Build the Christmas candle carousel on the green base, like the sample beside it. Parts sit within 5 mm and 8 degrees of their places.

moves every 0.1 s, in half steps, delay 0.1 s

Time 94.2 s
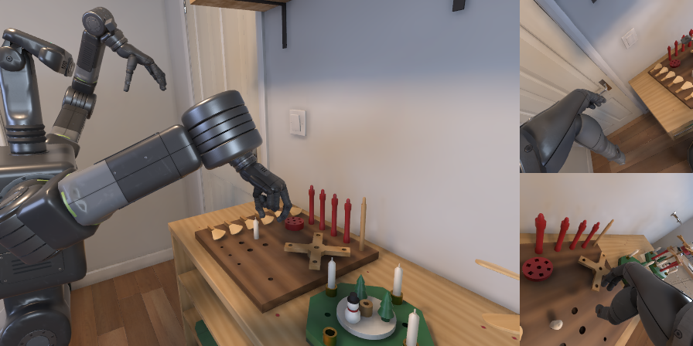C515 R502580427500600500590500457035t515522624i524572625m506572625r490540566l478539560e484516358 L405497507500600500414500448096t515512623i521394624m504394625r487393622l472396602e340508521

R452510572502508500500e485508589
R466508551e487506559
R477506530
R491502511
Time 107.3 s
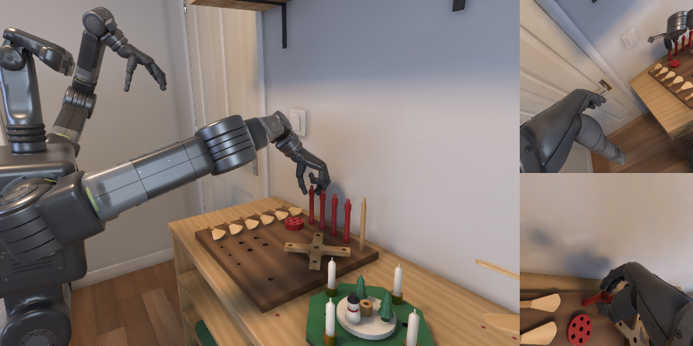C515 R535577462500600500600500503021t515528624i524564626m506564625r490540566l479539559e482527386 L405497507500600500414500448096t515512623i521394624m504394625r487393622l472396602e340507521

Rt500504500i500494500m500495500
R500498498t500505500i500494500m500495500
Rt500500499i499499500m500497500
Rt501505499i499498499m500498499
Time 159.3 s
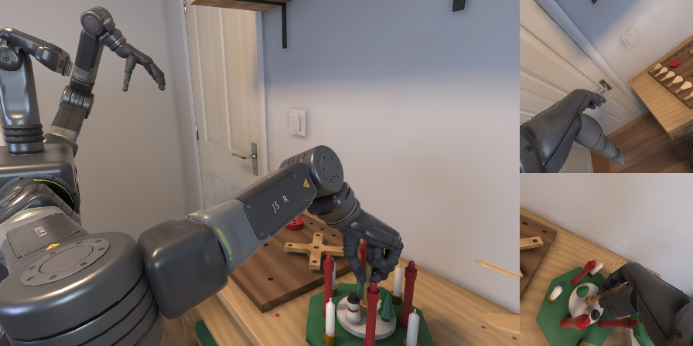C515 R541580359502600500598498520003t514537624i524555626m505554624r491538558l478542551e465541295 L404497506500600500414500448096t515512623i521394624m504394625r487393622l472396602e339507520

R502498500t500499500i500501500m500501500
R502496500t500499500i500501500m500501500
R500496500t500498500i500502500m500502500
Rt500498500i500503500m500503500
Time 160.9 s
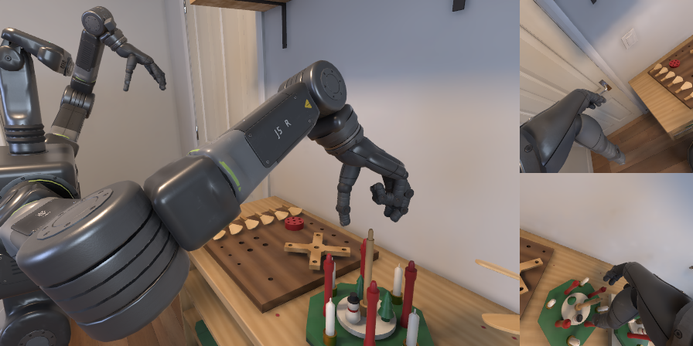C515 R541552363500600500598499519067t515506625i524587626m506587625r490540566l479539559e469531301 L405497506500600500414500448096t515512623i521394624m504394625r487393622l472396602e339507520

R485528585500498500500
R484552591500492500500
R485566587500486500500
R483574579500480500500
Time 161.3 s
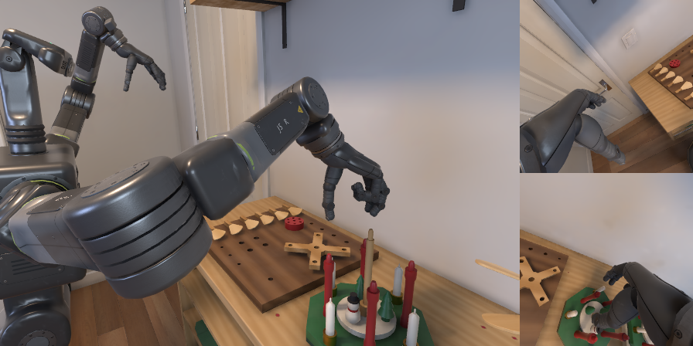C515 R538561380500600500597500524067t515506625i524588626m506587625r490540566l479538559e473529308 L405497506500600500414500448096t515512623i521394624m504394625r487393622l472396602e339507520

R482576577500476500500
R482576575500476500500e522508530
R482574577500474500500e523504536
R481570579502476500500e525504542
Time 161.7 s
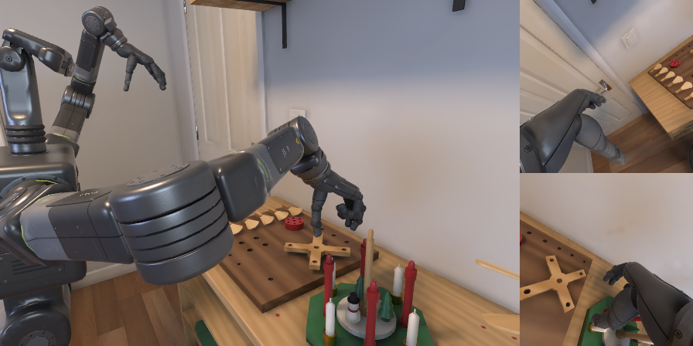C515 R535577396500600499591500541067t515506625i524588626m506587625r490540566l479538559e478530315 L405497506500600500414500448096t515512623i521394624m504394625r487393622l472396602e339507520

R479568583502478500500
R480558575500484500500
R483546565500490500500
R488534545
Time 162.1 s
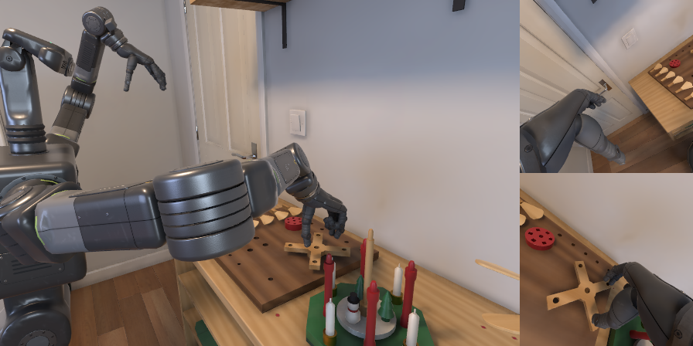C515 R531589411500600499586501551067t515506625i524588626m506587625r490540566l479538559e483532323 L405497506500600500414500448096t515512623i521394624m504394625r487393622l472396602e339507520

R494520526
R495508510
hold
R498498498
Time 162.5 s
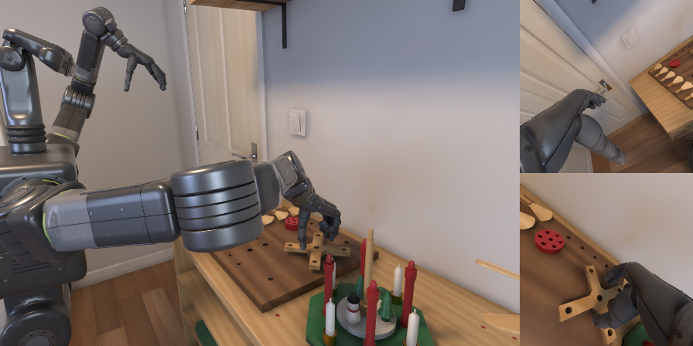C515 R530593416500600500585500552067t515506625i524588626m506587625r490540566l479538559e485533328 L405497506500600500414500448096t515512623i521394624m504394625r487393622l472396602e339507520

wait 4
R500498496
hold
hold
R498498500
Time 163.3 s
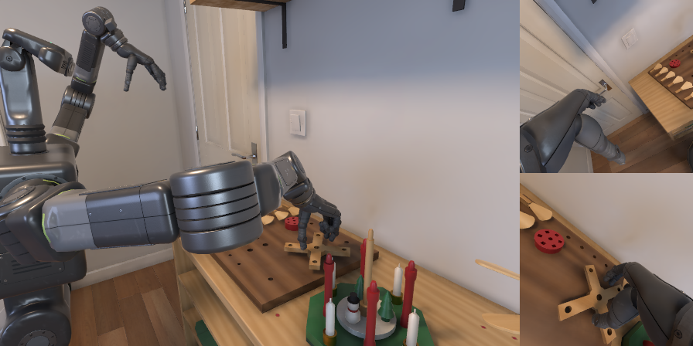C515 R530593415500600500585500552067t515506625i524588626m506587625r490540566l479538559e485533328 L405497506500600500414500448096t515512623i521394624m504394625r487393622l472396602e339507520

hold
R498504500t500504500i500497500m500495500
R498514500
R498522500t500504500m500495500
R498524500t500504500i500497500m500495500
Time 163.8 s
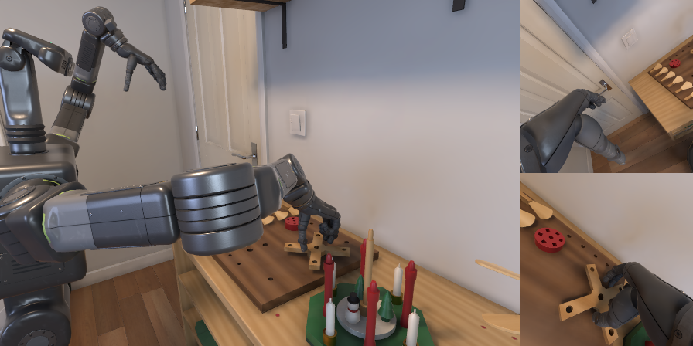C515 R530595416500600500585500552061t515509625i524585626m506583626r490540566l479538559e485534328 L405497506500600500414500448096t515512623i521394624m504394625r487393622l472396602e339507520

R500518498t500504500i500497500m500495500
R498508498t500504500i500496500m500495500
Rt500504500i500496500m500495500
Rt500504500i500496500m500494500
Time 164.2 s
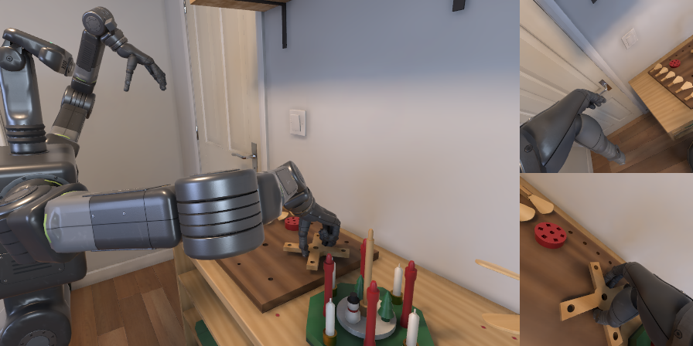C515 R530599415500600500585500552051t515513625i524581626m506577626r490540566l479538559e486535328 L405497506500600500414500448096t515512623i521394624m504394625r487393622l472396602e339507520

Rt500499500i500495500m500499500
Rt500505499i500498499m500498499r500500499l500501500
Rt501511498i500497499m500496498r500500497l500501498
Rt501517498i500496499m500494498l501500497
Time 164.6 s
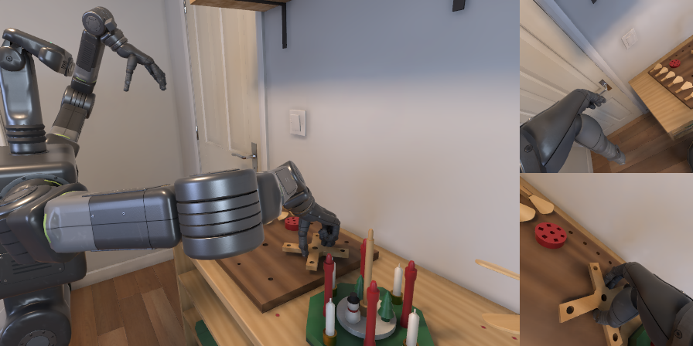C515 R530599415500600500585500552049t515514624i524579625m506576625r490540565l479539559e485535328 L405497506500600500414500448096t515512623i521394624m504394625r487393622l472396602e339507520

Rt501514498i500494499m500493498r500500497l501501497
R500492500t501515498i500492499m499491498r500500497l501501498
R500482500r500500497l500500498
R499464494r500500497l500500498e493482491
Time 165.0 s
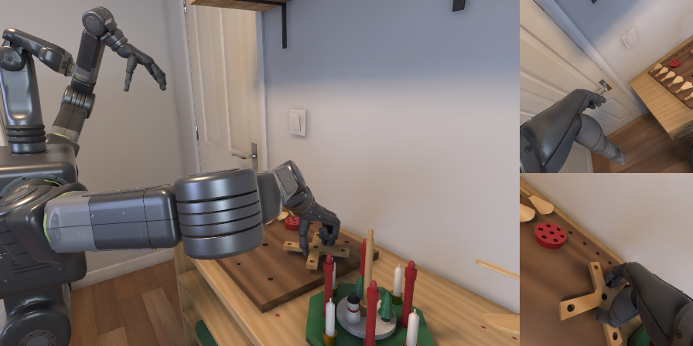C515 R530598415500600500585500552047t515515624i523579625m507575625r490540562l479540555e485535328 L405497506500600500414500448096t515512623i521394624m504394625r487393622l472396602e339507520

R498444482e488474481
R501428464496500498500r500501497l500501498
R503422444494500496500
R504420428492500495500
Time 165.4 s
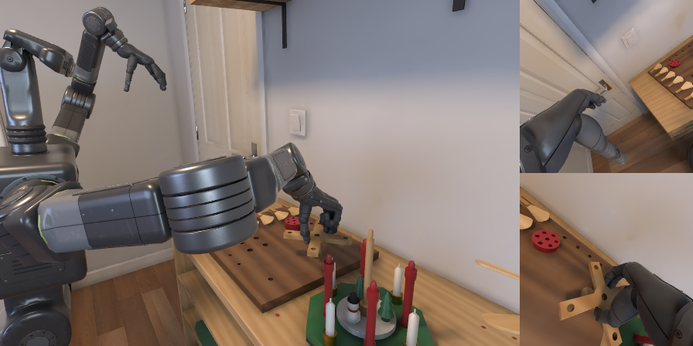C515 R530586411501600498585500552047t515515624i523578625m506575625r490541559l479540553e483531325 L405497506500600500414500448096t515512623i521394624m504394625r487393622l472396602e339507520

R505422418490500495500r500501498l500501498
R509426416490500495500
R513430417491500493500e470490453
R515432417489500493500t500515498r499501499
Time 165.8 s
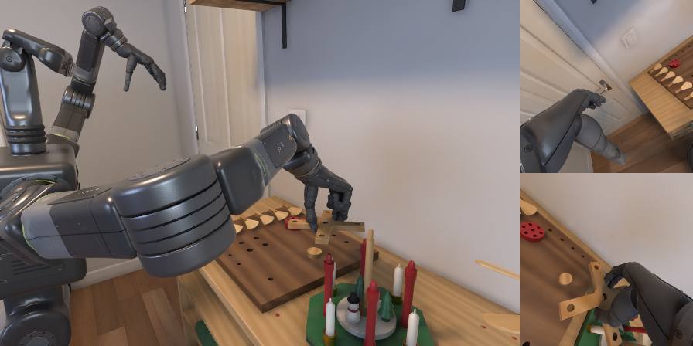C515 R532571394505600492585500552047t515515624i523578625m506575625r490542556l478542551e477529314 L405497506500600500414500448096t515512623i521394624m504394625r487393622l472396602e339507520

R517434415488500495500
R519440411490500495500
R523446412492500495500
R525456414492500495500
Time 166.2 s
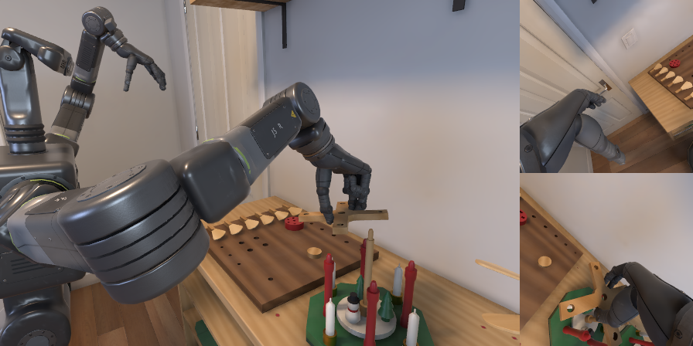C515 R536558376509599486585500552047t515515624i523578625m506575625r490542556l478542551e472529306 L405497506500600500414500448096t515512623i521394624m504394625r487393622l472396602e339507520

R525466422494500498500
R519482439
R513494461
R506500480
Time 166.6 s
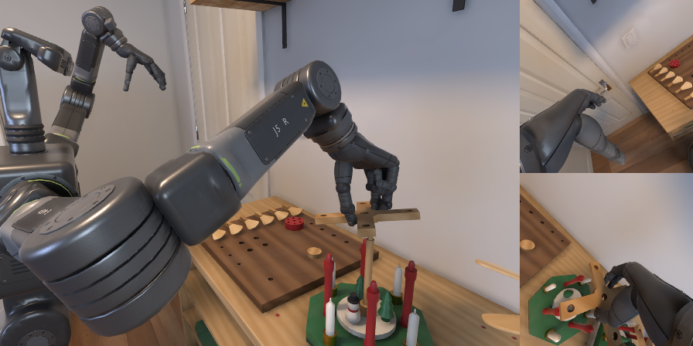C515 R541553360510598483585500552047t515515624i523578625m506575625r490542556l478542551e468532301 L405497506500600500414500448096t515512623i521394624m504394625r487393622l472396602e339507520

hold
R500498500
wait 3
R498498502
R498498504
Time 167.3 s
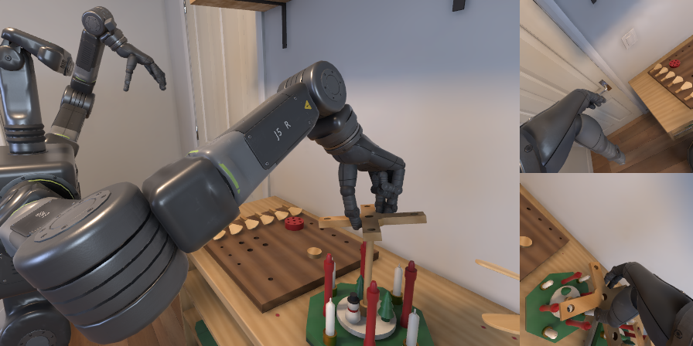C515 R541553359510598482585500552047t515515624i523578625m506575625r490542556l478542551e467533300 L405497506500600500414500448096t515512623i521394624m504394625r487393622l472396602e339507520

hold
hold
hold
R504502502
R506508502
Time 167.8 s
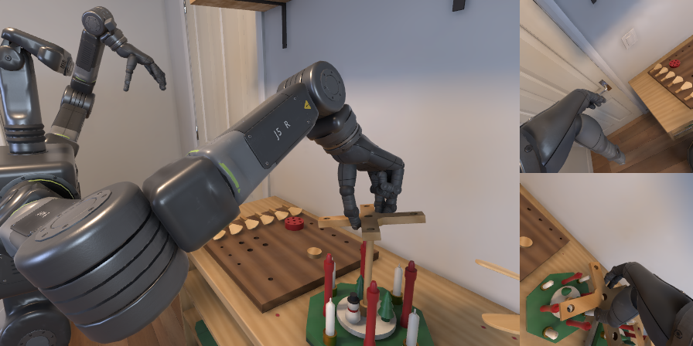C515 R541553359510598482585500552047t515515624i523578625m506575625r490542556l478542551e468533300 L405497506500600500414500448096t515512623i521394624m504394625r487393622l472396602e339507520

R504518502
R500522502
R498526502
R498524502
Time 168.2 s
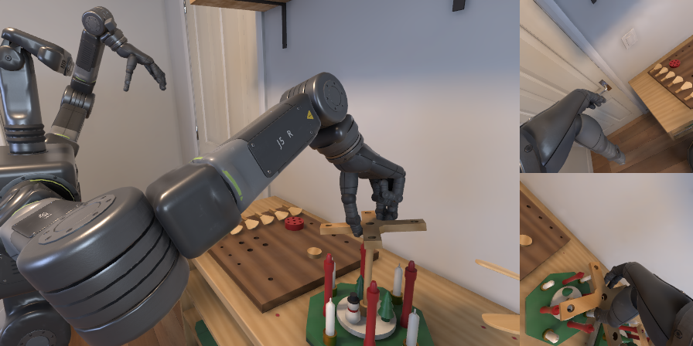C515 R542557360510598482585500552047t515515624i523578625m506575625r490542556l478542551e468534300 L405497506500600500414500448096t515512623i521394624m504394625r487393622l472396602e339507520

R498522502502500500500e495504494
R500516502504500502500e496502496
R500510500506500504500e498502498
R500506498506498504500e496504496
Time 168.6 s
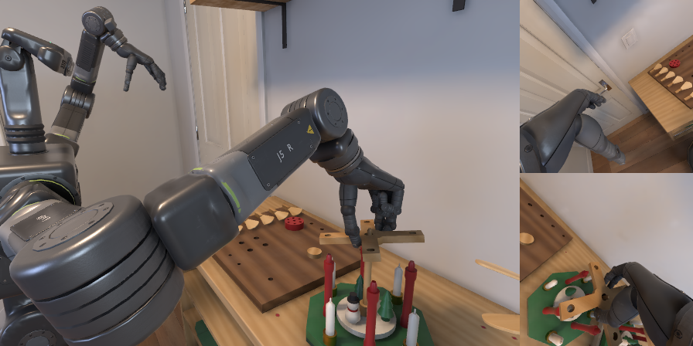C515 R542562360509598485585501552047t515515624i523578625m506575625r490542556l478542551e467535298 L405497506500600500414500448096t515512623i521394624m504394625r487393622l472396602e339507520

R500504498508498505500
R500504498508498505500
R500504498508498505500
R502504498508498505500
